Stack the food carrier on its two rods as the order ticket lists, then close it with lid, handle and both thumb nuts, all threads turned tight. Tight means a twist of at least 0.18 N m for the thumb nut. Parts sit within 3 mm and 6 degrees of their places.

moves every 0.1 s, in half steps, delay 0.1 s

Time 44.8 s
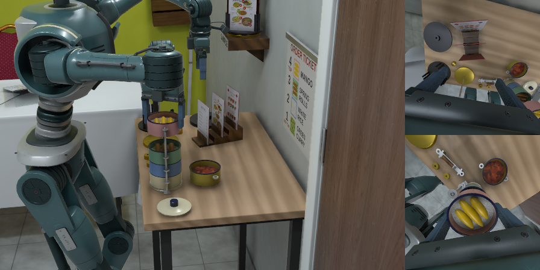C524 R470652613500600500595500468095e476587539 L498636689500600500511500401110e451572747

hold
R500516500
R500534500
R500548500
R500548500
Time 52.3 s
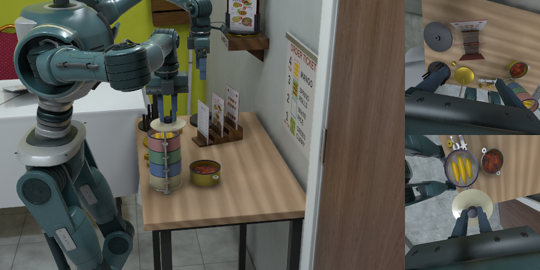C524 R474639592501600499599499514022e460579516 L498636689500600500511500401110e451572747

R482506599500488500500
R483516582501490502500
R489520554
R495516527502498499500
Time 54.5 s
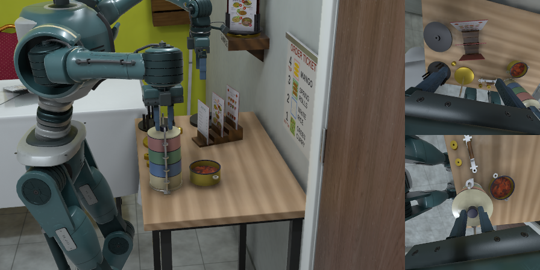C524 R470655613500600500597500525026e476585539 L498636689500600500511500401110e451572747

hold
hold
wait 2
R500476500500500500492
R499454506
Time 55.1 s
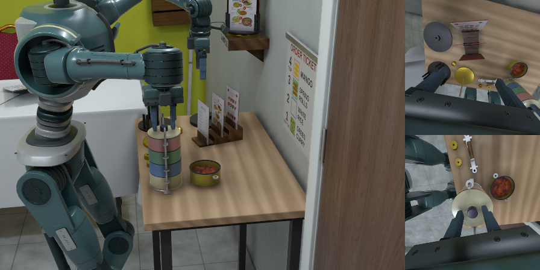C524 R470656613500600500597500525042e476585539 L498636689500600500511500401110e451572747

R496442531
R494448563500498500500
R496476588
R496508599
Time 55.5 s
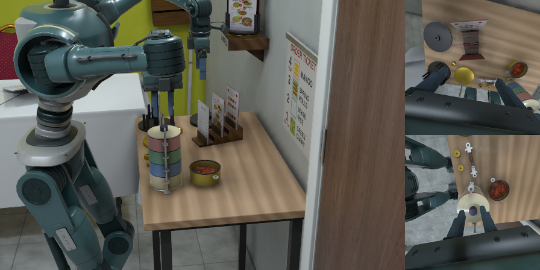C524 R470645619500600500597500525034e478580545 L498636689500600500511500401110e451572747

R495548590
R497578575
R499598562
R498604553500498500500e505556568
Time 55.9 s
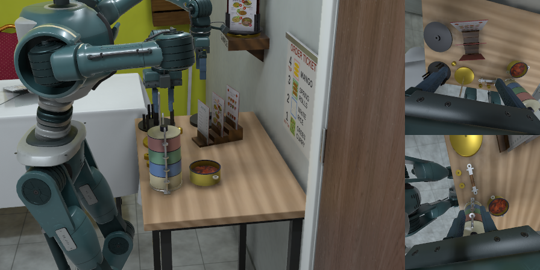C524 R469653638500600500597500525034e482585565 L498636689500600500511500401110e451572747

R498604546e499554559 Le498496501
R499600540
R500578526
R500550514
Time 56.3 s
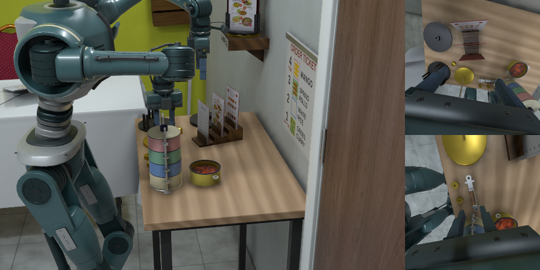C524 R468675649500600499596500526034e482597578 L498636689500600500511500401110e451572747

R499526506
hold
hold
hold
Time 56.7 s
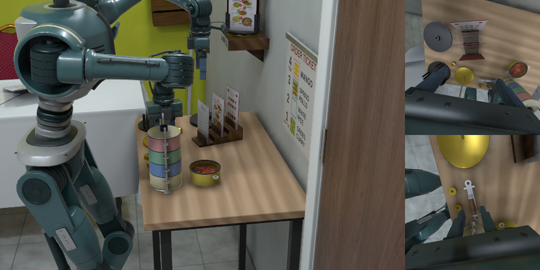C524 R468681650500600500596500527034e482601581 L498636689500600500511500401110e451572747

R503520501
R503540501
R500544500
R500536500
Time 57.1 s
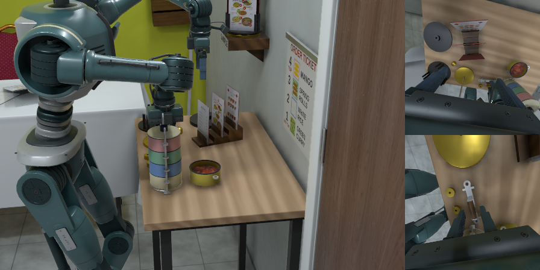C524 R468687650500600500596500527034e481603581 L498636689500600500511500401110e451572747

R500520500
hold
R500500500
hold
R500500500499500498474
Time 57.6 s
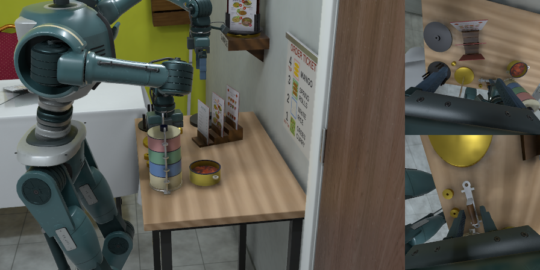C524 R468690650500600500596500527034e481606582 L498636689500600500511500401110e451572747

hold
R500500500500500500500
hold
hold
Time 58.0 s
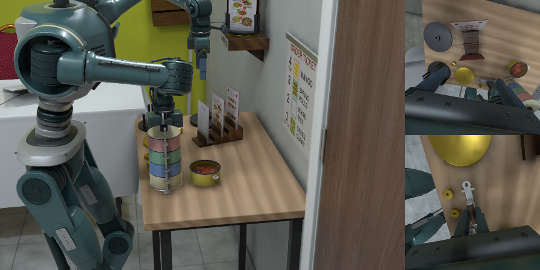C524 R468690650501600499596499527013e481606582 L498636689500600500511500401110e451572747

hold
R500496500
R500478500
R500454500
R500426500
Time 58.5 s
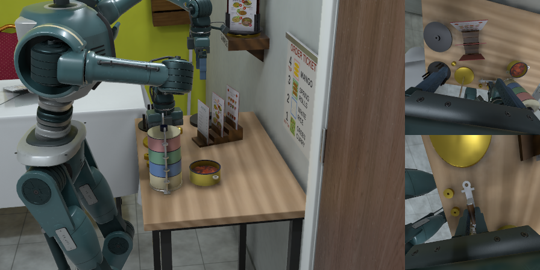C524 R468687650501600499596499527012e481605582 L498636689500600500511500401110e451572747

R500406500
R498396501
R498394501
R500396500
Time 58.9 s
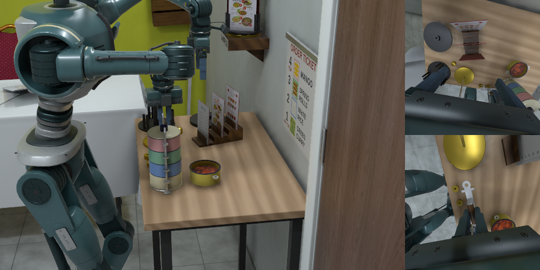C524 R468667651501600500596499526012e482595579 L498636689500600500511500401110e451572747

R500396500
R500406500
R501416497
R498432482500502500500
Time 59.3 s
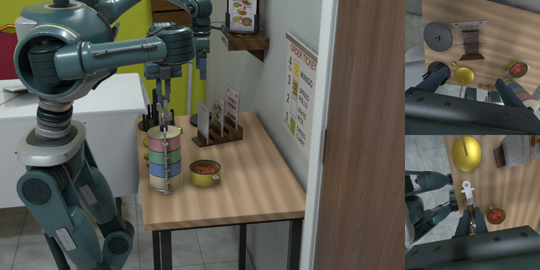C524 R468646651501600500597499526012e482584577 L498636689500600500511500401110e451572747

R498442463500504500500
R498446437500508500500
R497450419500510500500
R495462406500512500500
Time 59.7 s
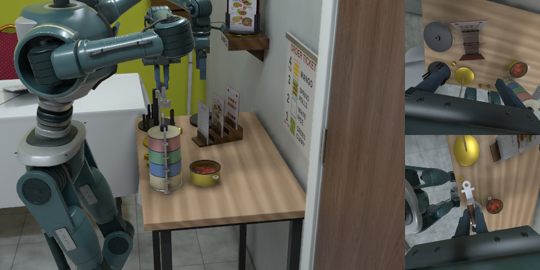C524 R468634641501600500598499522012e481577569 L498636689500600500511500401110e451572747

R497476401498512501500
R497496401498510501500e475498400
R496512411499510503500e472506407
R496520437
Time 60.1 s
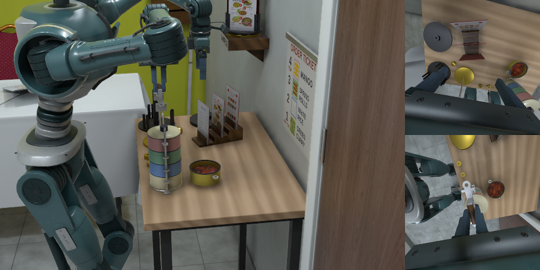C524 R467630620501600500599499514012e478574548 L498636689500600500511500401110e451572747

R499520465500504500500
R500514486
R501506497
hold
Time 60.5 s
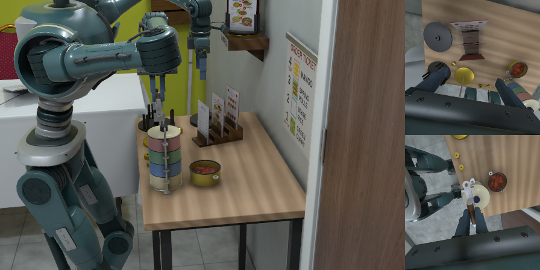C524 R467634613500600500599500512012e474577538 L498636689500600500511500401110e451572747

hold
R512514500
R522530498
R519538497
R509536499
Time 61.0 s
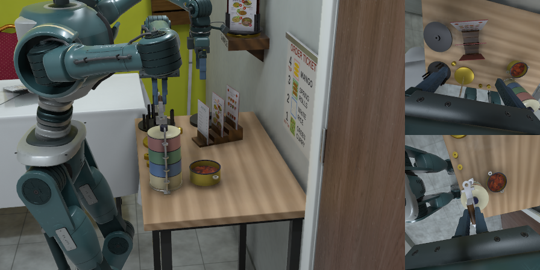C524 R469637613500600500599500512012e475579538 L498636689500600500511500401110e451572747

R503528501500500500500
R500520500
R500510500
hold
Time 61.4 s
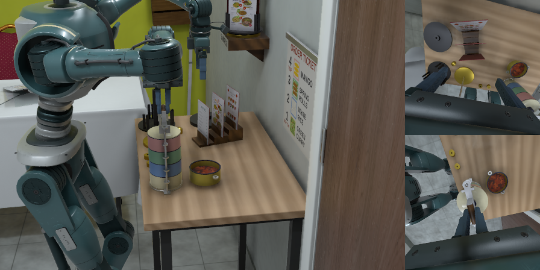C524 R470643613500600500599500512012e475582538 L498636689500600500511500401110e451572747

hold
hold
R500506500 L500500500500498500460
R500512500 L500500500500498500460
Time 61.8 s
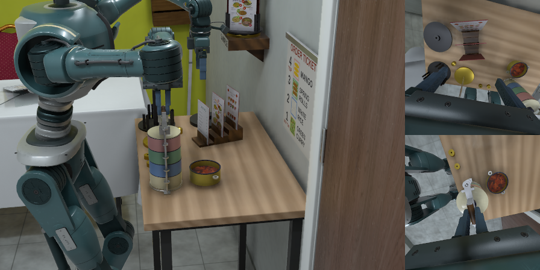C524 R470644613500600500599500512012e475583538 L498636689500600500511500401108e451572747

R500514500 L500500500500500500460
R500512500 L500500500500500500460
L500500500500500500460
R500502500 L500500500500500500460
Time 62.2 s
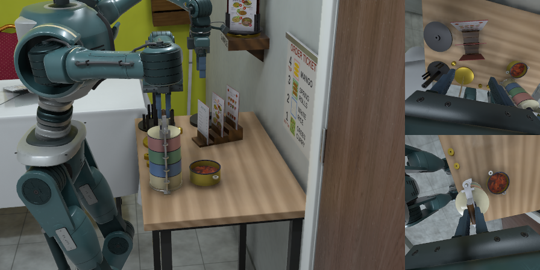C524 R470646613500600500599500512012e476584538 L498636689500600500512500401072e451572747

hold
hold
hold
hold
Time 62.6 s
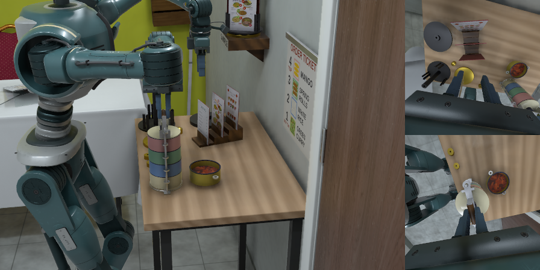C524 R470646613500600500599500512012e476584538 L498636689500600500511500401037e451572747

R500500500500500500522
hold
hold
hold
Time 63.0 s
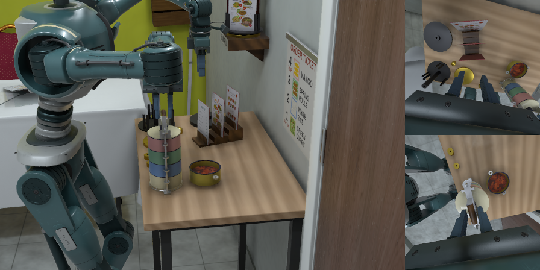C524 R470646613500600500599500512028e476584538 L498636689500600500511500401037e451572747

hold
hold
R499480498500500500540 L489508493500494500500
R499460498503500501540 L476518484500488500500
R503450493513496506540 L460538473500478500500
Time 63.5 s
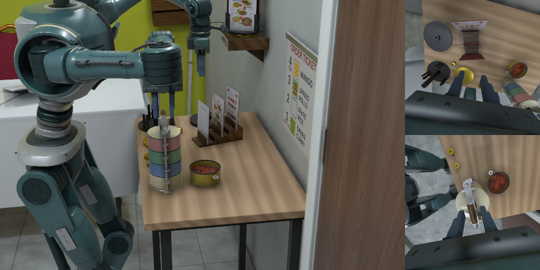C524 R470645613500600500599500512040e476583538 L497637688500600500513500401037e451572747

R508454486523492514540 L450554465500470500500
R516466473530490517540 L442564461500464500500
R521478466532490518540 L442566461500464500500
R522492460534490516534 L442568461500464500500
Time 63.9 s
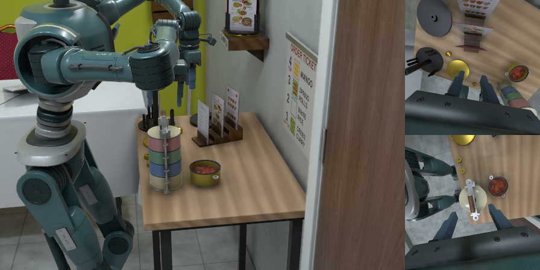C524 R472636610492599514598506517076e470584527 L487647682501600501533500405037e454574746

R520502461533490515500 L443566462498464501500
R520518464533490515500 L443568462498464501500e541520467
R517530470535490514500 L443568462500464500500
R516540476534492512500 L443566462500464500500
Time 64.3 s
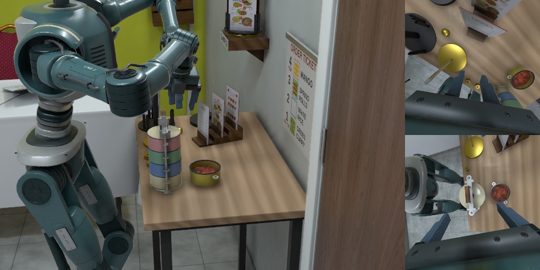C524 R476636602478591536596512526110e458593513 L475662673501600501556500417037e461578741

R513546480534492512500 L441566462500462500500
R509548485534492512500e470536483 L442566463498464501500
R508548486535492511500 L444568464498464501500
R507548489535492511500 L447566465500464500500
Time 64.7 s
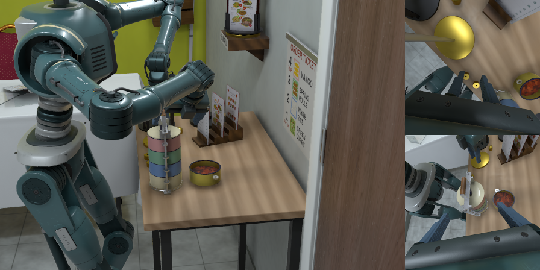C524 R479645597467576556593514535110e450603508 L463676665501600501575500434037e472588731

R506550491535492511500 L454562468500466500500
R506550491534494509500 L470550479500476500500
R505552492534494509500 L485536491500488500500
R502552496535494511500 L496518498500494500500
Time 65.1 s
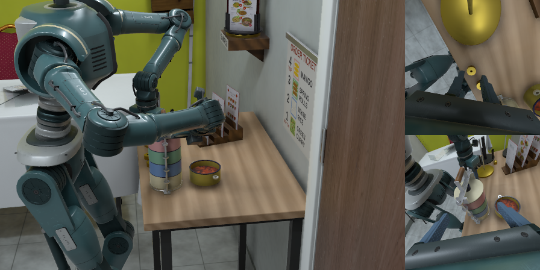C524 R480656595458557571589511543110e447612507 L454690659501600501588500453037e477604722

R500554500537496510500 L500506500
R497552507536496508500
R491550515536496508500
R483538530533498508500
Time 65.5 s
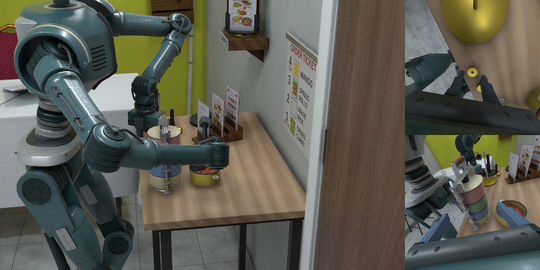C524 R480667595452533581587506549110e447623512 L453692659501600501589500455037e477606722

R474526542529498508500
R474514542518500505500
R482506535
R490502518
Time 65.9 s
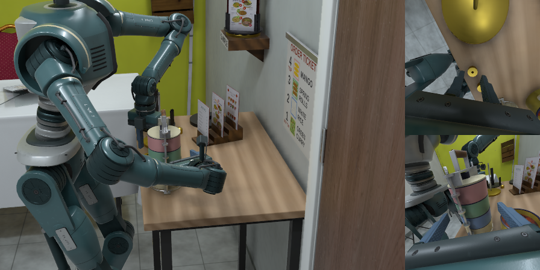C524 R475673603450513585586501551110e446633518 L453692659501600501589500455037e477606722

hold
R498500501
R500500500
L500502500
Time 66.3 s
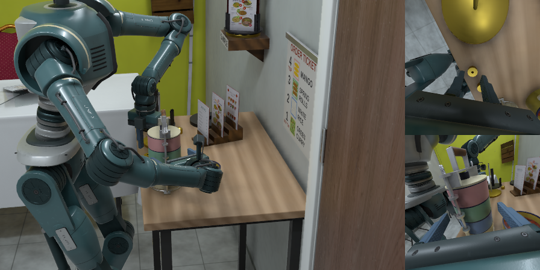C524 R474674605450513586586500550110e446634519 L453692659501600501589500455037e477606722

L500516500e503504493
L500530500
L501532502
L501528502e490528504
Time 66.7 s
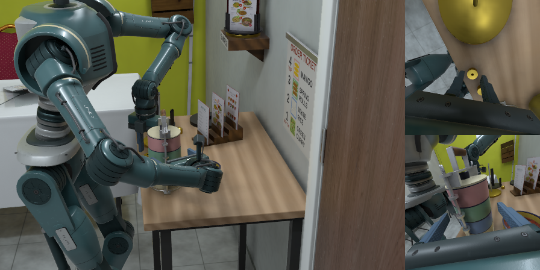C524 R474674605450513586586501550110e446634519 L454696659501600501589500455037e477607721

L500516500
hold
hold
hold
L500500500500500500483
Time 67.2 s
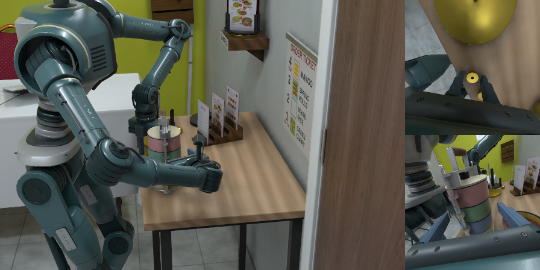C524 R474674605450513586586500550110e446634519 L453699659501600501589500455037e476611721

hold
hold
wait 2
L500500500500500500493
L500488500
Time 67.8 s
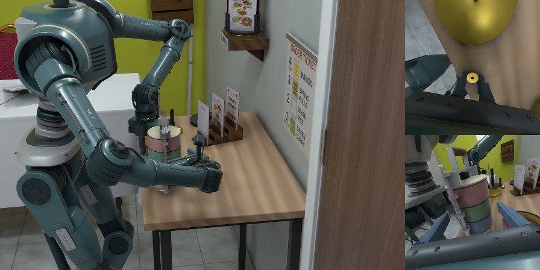C524 R474674605450513586586501550110e446634519 L453699659501600501589500455024e476611721

L502466499500498500504
L504440495500488500500
L508418486500474500500
L511406479500464500500
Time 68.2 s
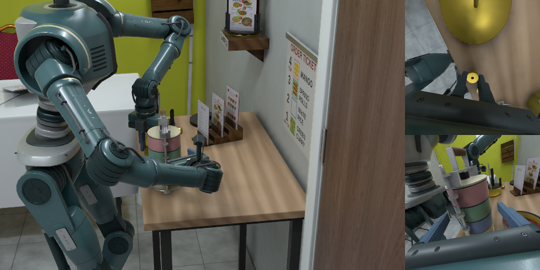C524 R474674605450513586586501550110e446634519 L454692658501600501591500458024e476607723

L513406475500462500500e511452491
L514408473500462500500
L512412471502462499500
L514414470500462500500
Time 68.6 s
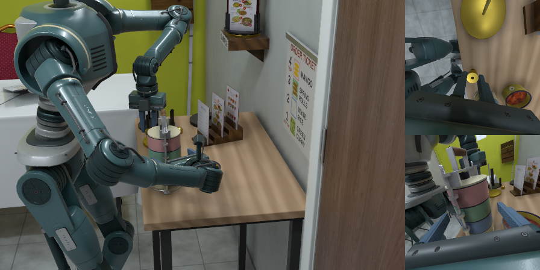C524 R474674605450513586586501550110e446634519 L456672653501600501599499484024e478598722

L516416469500464500500
L518420465501464502500
L520424461501462502500e511452465
L523430455500462500500e511450460
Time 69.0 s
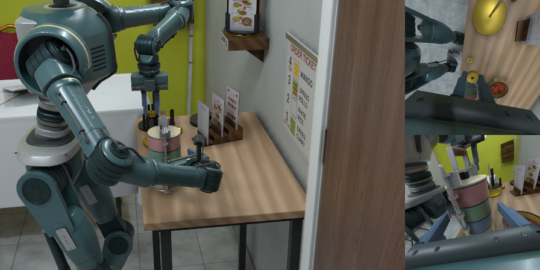C524 R474674605450513586586501550110e446634519 L459654646501600501599499512024e480588717

L526436451499462498500
L528442447500464500500
L530450443500464500500
L528464447500468500500
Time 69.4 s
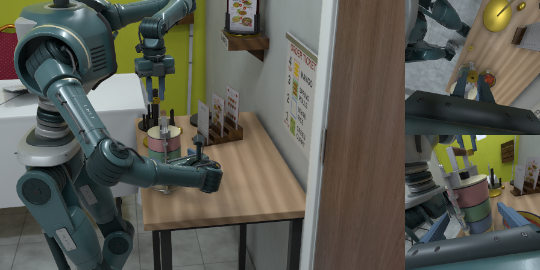C524 R474674605450513586586501550110e446634519 L465640636501600501592499539024e483579708

L520480461500476500500
L512492481499488498500
L505498492499496498500
hold
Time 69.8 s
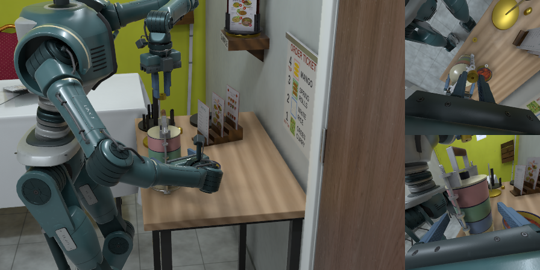C524 R474674605450513586586500550110e446634519 L469634628500600501584499554024e484576701

hold
hold
L501518502500498500500
L501536502500496500500
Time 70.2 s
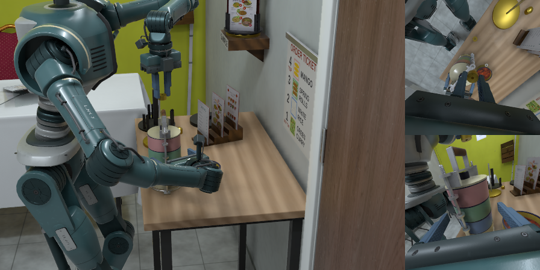C524 R474674605450513586586500550110e446634519 L469634628501600501584499555024e484576700

L498548501
L499546498500498500500
L500536500
L500524500
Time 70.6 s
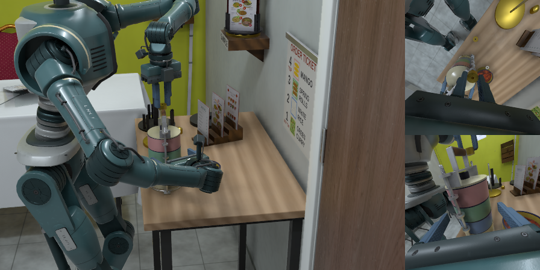C524 R474674605450513586586501550110e446634519 L469643628501600501582499557024e485580700

L498516501
L500512500
L500508500
hold
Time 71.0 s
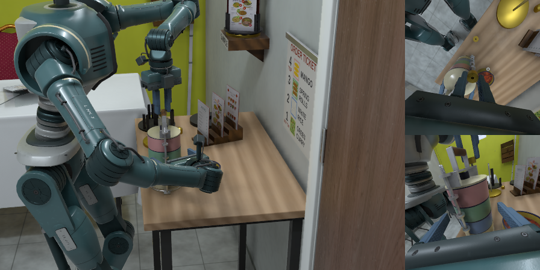C524 R474674605450513586586501550110e446634519 L469647628501600501582499557024e485583700

hold
L500500500500500500510
L500500500500500500507
hold
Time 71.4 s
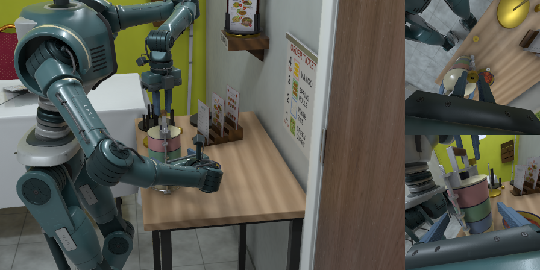C524 R474674605450513586586501550110e446634519 L469648628501600501582499557029e485583700

hold
hold
hold
L500482500500500500506
L498466501
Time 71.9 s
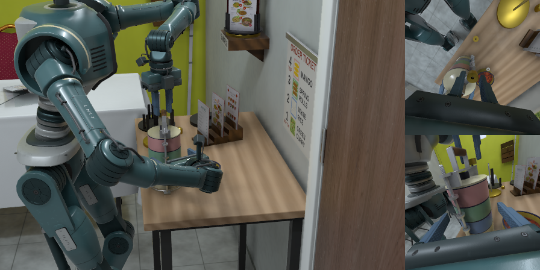C524 R474674605450513586586501550110e446634519 L469648628501600501582499557031e485583700

L490466511500494500500
L481482526500488500500
L469512541500480500500
L461544551500476500500
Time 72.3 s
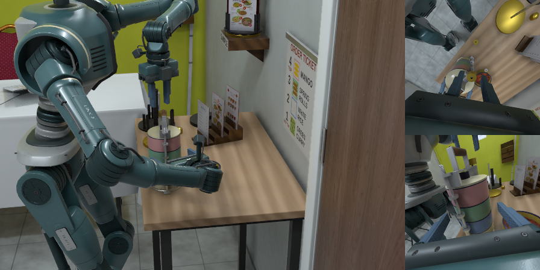C524 R474674605450513586586500550110e446634519 L467642631501600501579499561037e484580702

L465572546500472500500
L475588535500472500500e499544517
L483596525500472500500
L486598518500472500500
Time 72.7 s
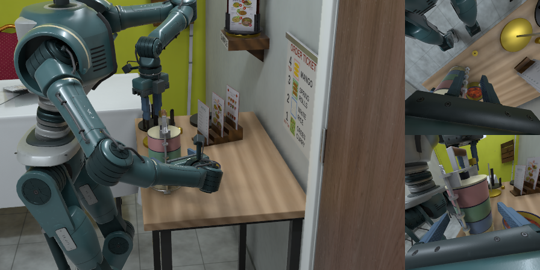C524 R474674605450513586586501550110e446634519 L460658640501600501565499576037e484587709

L487598517500472500500
L489598516500472500500
L491594513500472500500
L492588510500474500500e491556501
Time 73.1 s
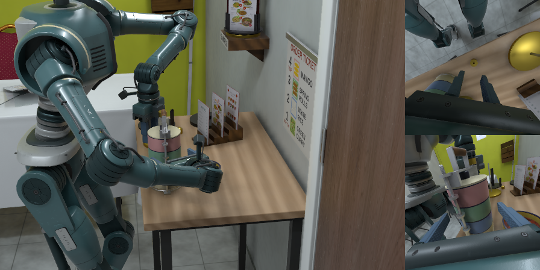C524 R474674605450513586586501550110e446634519 L457679644501600501548499588037e483601710

L497566507500482500500
L499540503500490500500
L500518500
L500506500
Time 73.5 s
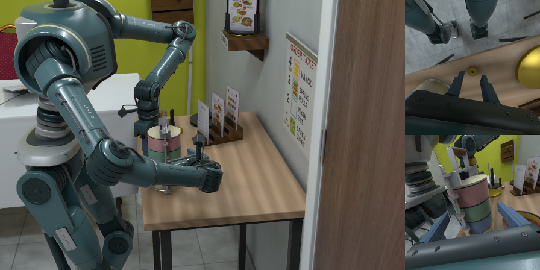C524 R474674605450513586586500550110e446634519 L457692645501600501537499593037e481610710

hold
hold
R492502514502500499500 L500516500
R485502528e506502506 L500530500
R479504542 L500534500
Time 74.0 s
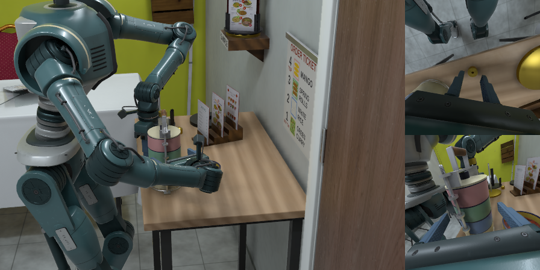C524 R473674606450513586586500550110e446634519 L457693645501600501537499593037e481612710

R477506545 L500528500499500498500
R478506537 L501516502
R484504524 L500506500
R491502513
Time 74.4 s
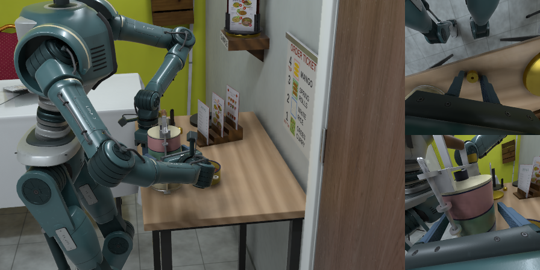C524 R469675614450512586586500551110e446636521 L457699645501600501537499593037e480615709

hold
hold
hold
R502500499500500500482 L500498500500500500482
hold
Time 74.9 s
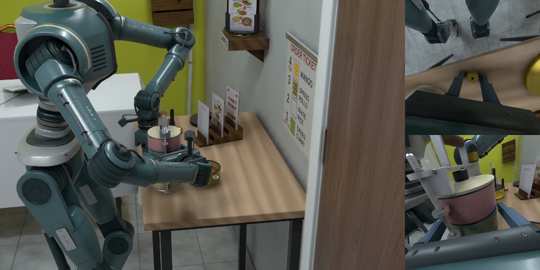C524 R468675616450512586586500550110e446636521 L457699645501600501537499593037e480615709

R500500500 L500500500
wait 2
R500500500500500500495 L500500500500500500493
L500490500
L500468500500498500504
